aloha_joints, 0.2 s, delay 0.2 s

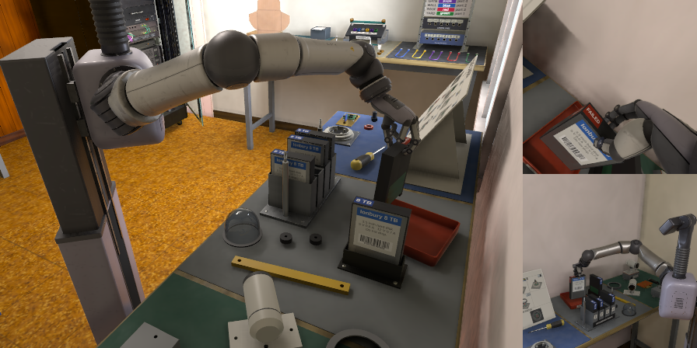R joints 122 38 51 77 -103 -76 90, 619 -280 197, 2 -5 -100, 60 -80 5, 20, tips 14 24 104, 22 57 105, 6 57 105, -8 37 47. Torso joints 784. Base. Camera 213 -934 554, 15 85 -50, 98 -19 -3
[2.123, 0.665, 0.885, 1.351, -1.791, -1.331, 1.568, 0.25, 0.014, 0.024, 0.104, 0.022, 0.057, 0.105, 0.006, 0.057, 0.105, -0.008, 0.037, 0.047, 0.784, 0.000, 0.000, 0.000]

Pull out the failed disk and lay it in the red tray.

[2.182, 0.709, 0.867, 1.494, -1.803, -1.370, 1.643, 0.06, 0.019, 0.056, 0.088, 0.020, 0.044, 0.101, 0.004, 0.040, 0.097, -0.008, 0.037, 0.047, 0.784, 0.020, -0.008, 0.000]
